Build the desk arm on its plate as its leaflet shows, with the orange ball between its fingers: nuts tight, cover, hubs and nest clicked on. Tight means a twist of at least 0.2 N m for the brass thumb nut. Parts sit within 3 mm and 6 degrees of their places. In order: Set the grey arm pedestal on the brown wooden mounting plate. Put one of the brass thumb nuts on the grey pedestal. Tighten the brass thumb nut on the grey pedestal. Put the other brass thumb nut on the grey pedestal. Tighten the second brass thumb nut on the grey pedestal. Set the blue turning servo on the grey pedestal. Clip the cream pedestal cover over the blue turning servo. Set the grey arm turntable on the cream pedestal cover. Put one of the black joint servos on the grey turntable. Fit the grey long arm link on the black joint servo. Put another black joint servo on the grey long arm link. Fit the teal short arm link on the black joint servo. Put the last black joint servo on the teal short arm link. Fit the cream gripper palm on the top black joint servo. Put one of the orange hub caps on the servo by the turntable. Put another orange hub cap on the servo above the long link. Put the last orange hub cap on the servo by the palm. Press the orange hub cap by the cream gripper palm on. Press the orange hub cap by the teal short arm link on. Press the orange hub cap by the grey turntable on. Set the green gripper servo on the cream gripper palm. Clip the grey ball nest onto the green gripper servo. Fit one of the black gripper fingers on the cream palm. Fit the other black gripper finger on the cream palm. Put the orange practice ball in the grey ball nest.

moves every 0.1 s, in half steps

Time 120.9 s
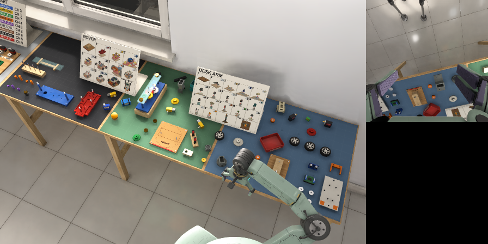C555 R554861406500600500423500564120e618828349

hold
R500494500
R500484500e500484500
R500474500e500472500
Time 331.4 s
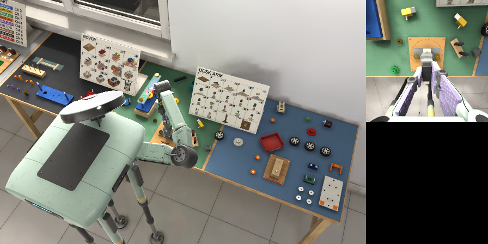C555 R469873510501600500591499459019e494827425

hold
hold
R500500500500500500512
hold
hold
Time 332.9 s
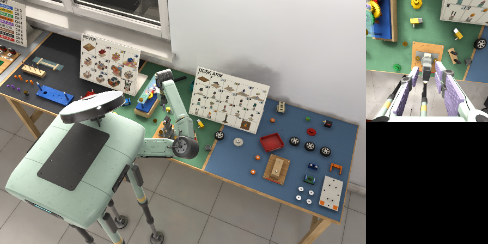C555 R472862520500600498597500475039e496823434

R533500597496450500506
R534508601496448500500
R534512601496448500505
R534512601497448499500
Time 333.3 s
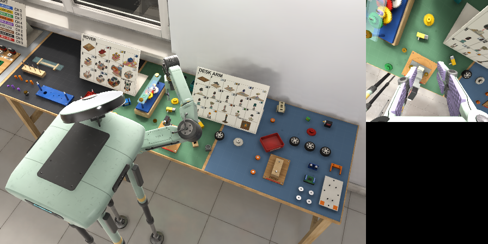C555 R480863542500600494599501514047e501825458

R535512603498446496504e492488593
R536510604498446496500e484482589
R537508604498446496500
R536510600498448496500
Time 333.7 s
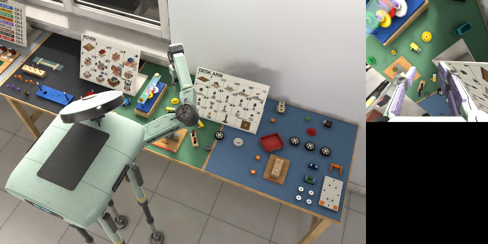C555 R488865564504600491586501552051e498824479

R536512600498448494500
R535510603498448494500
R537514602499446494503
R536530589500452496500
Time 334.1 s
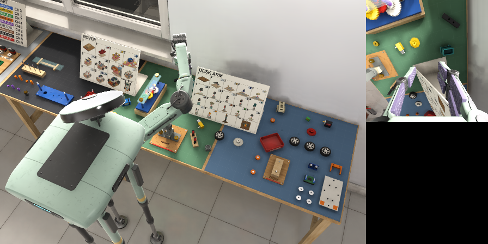C555 R495868585509599491560501580052e491827501

R533546573500460496500
R524564542500476496500
R516578513
R514582496
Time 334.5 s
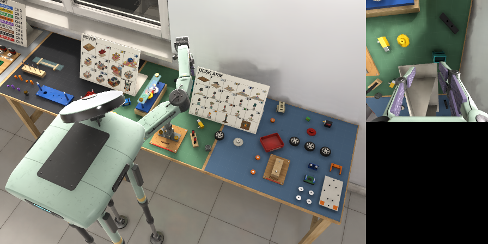C555 R500882593512599492548501588054e488834509

R510580493
R508570494
R507556495502500499500
R504530498
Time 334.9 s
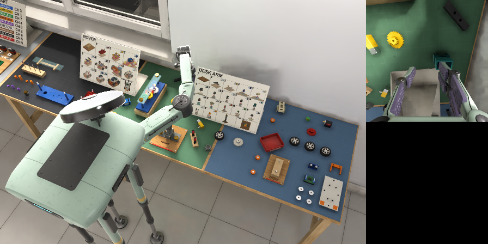C555 R501896592512599493548500588054e492841506

R502510499
hold
hold
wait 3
R510504519
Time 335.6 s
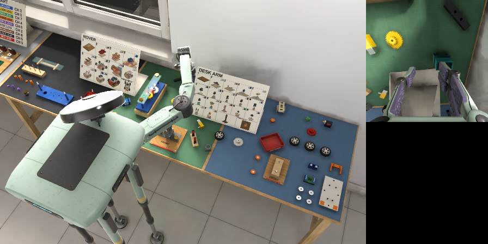C555 R501896592512599493548500588054e492842506

R521510539
R524518546
R523526544
R514534527
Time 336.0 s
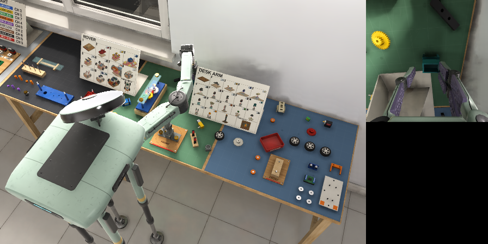C555 R506900600512599493548501588054e486844516

R505540511
R501526502
hold
hold
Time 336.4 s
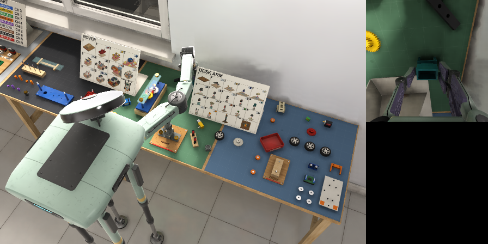C555 R507906602512599493548500588054e485847517

hold
hold
R500500500500500500478
hold
hold
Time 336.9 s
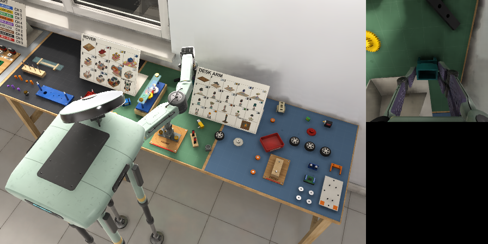C555 R507906602512599493548500588046e485847517

hold
hold
hold
hold
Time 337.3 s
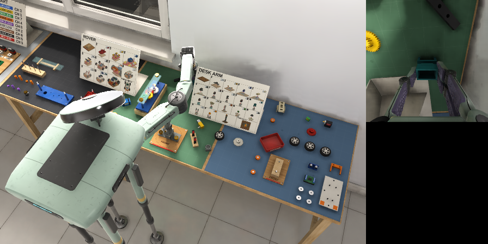C555 R507906602512599493548500588043e485847517

hold
hold
hold
R496474502
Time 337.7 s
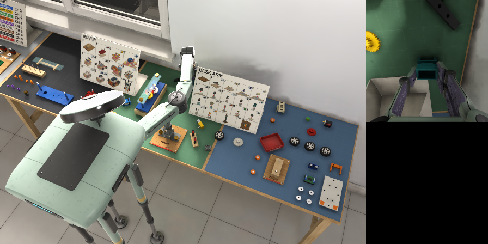C555 R507906602512599493548500588043e485847517

R493446505
R492418506
R489406505
R486398504500502500500
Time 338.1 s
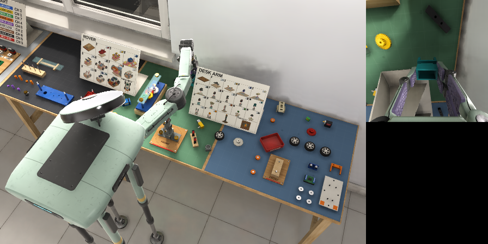C555 R505890603512599493548500588043e482839518

R478402500500508500500
R467424484498528501500
R454454468498546501500
R447472457500554500500
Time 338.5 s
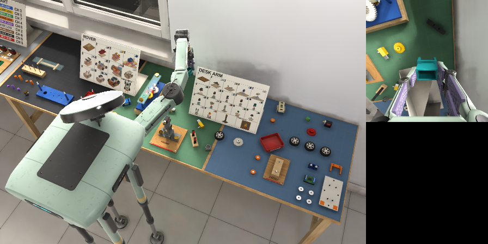C555 R498873599511599491564500577043e481831517

R446480455498556501500
R446484455499556503500
R448484455499556503500
R449482452498558501500
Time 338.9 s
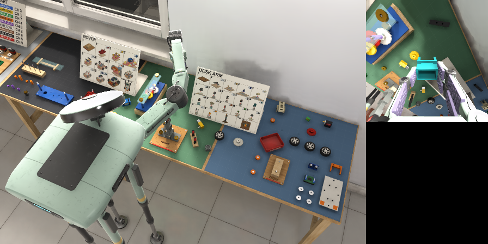C555 R486869590507599488590499544043e486827509

R451482451498558501500
R455484450499558503500
R458482448499558503500e520492459
R459482444499558503500
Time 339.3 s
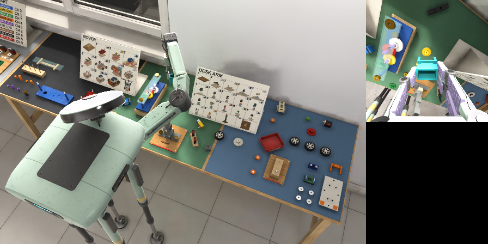C555 R476865579501599486600499502043e490824500

R462482442499558503500
R466482441498558501500
R470480439498558501500
R473482436499558503500
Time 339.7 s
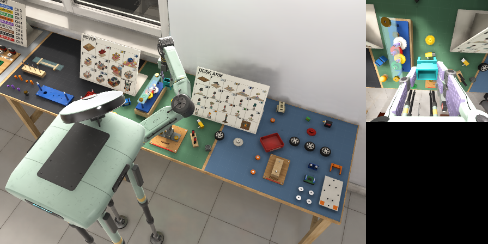C555 R468861566495599487592499460043e493820488

R477482436499558503500
R482482436499556503500
R485482435499556503500
R488482431499558503500e513500427
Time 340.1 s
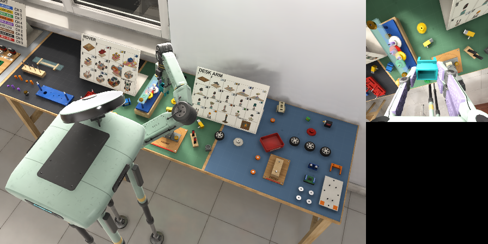C555 R464857552490599491567500426043e495814472

R491482432498558501500e511506428
R495484432498558501500e501496421
R499482431498558501500e504506422
R501482430499558503500e504514422
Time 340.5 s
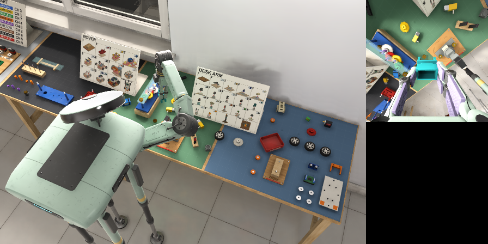C555 R463853537487599496530500404043e496814456

R505484430499558503500e503522425
R505484430498556501500e493514423
R506484432498556501500e486508421
R505488430498558501500e486516421
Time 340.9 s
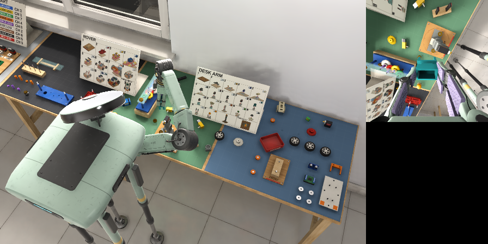C555 R464849522487599502487500401043e495817438

R505498435498554501500e482516423
R501522456498538501500e486514441
R496538480498518501500
R496530495500506500500
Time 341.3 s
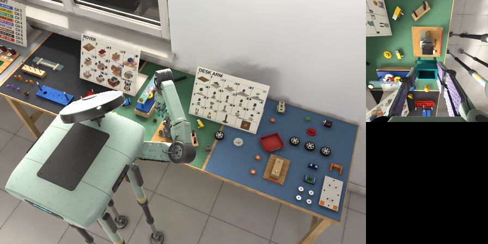C555 R464853513487599505459500409043e492821426

hold
hold
hold
hold
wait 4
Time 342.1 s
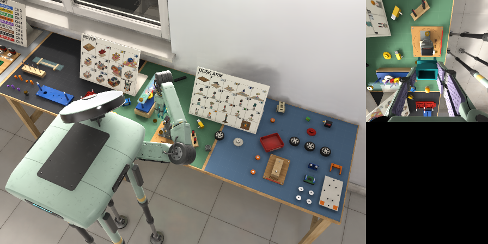C555 R464854513487599506459500409043e492821426

R511504495
R522508491
R526510489
R524510490
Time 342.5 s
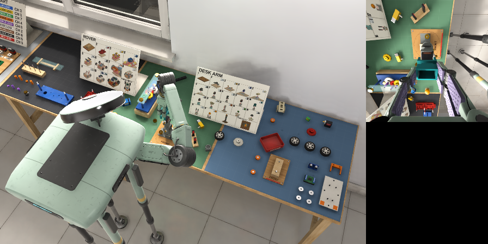C555 R467855511487599506459500409043e492824423

R515506494500500500500
R505502496
R499506498
R498514501
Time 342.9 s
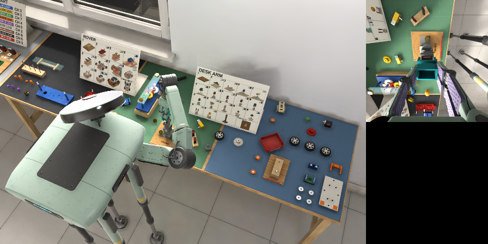C555 R469857510487599506459500409043e492825422

R500518500
R500520500
R500524500
R500524500
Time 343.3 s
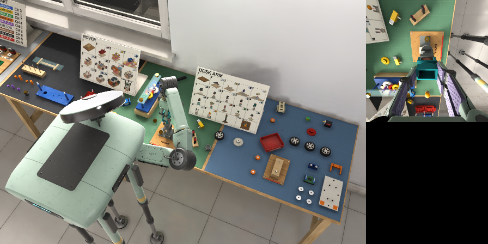C555 R469861510487599506459500409043e492827421

R500514500
hold
hold
R500500500500500500512
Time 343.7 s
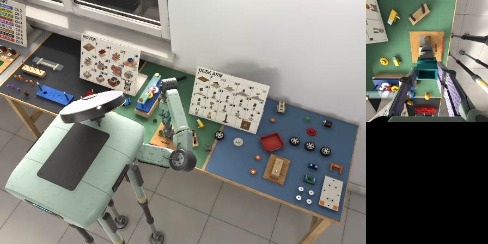C555 R469863510487599506459500409043e492828421

hold
hold
hold
hold
hold
